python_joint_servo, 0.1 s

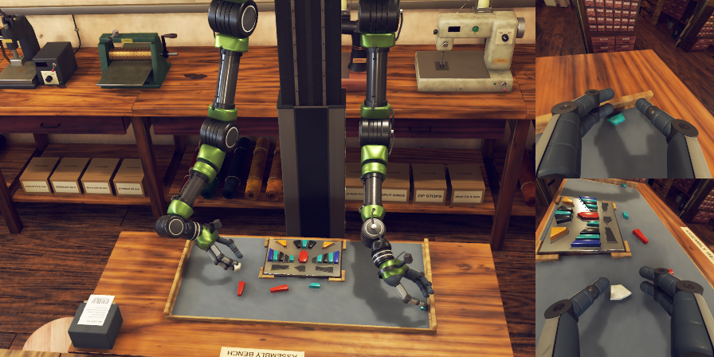R joints 26 17 52 31 -114 -43, 482 -226 918, 29 79 -54, 95 -17 25, 41, tips 0 -30 145, 12 28 147, -12 29 147. L joints -2 9 58 -89 -21 -150, 630 352 930, 37 77 -51, 91 -40 5, 30, tips 0 24 146, 12 -23 146, -12 -23 146. Torso joints 827. Base. Camera 1913 122 2356, -78 -12 -61, -10 99 -7
right.servo_j([0.448, 0.290, 0.900, 0.546, -1.983, -0.744])
right.gripper.move(0.041)
right.move_thumb(0.000, -0.030, 0.145)
right.move_index(0.012, 0.028, 0.147)
right.move_middle(-0.012, 0.029, 0.147)
left.servo_j([-0.033, 0.164, 1.020, -1.546, -0.372, -2.609])
left.gripper.move(0.030)
left.move_thumb(0.000, 0.024, 0.146)
left.move_index(0.012, -0.023, 0.146)
left.move_middle(-0.012, -0.023, 0.146)
torso.move(0.827)
base.move(0.000, 0.000, 0.000)

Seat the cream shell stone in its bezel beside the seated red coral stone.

right.move_thumb(0.000, -0.031, 0.146)
left.servo_j([-0.034, 0.167, 1.017, -1.547, -0.373, -2.608])
left.gripper.move(0.029)
left.move_index(0.012, -0.022, 0.146)
left.move_middle(-0.012, -0.022, 0.146)
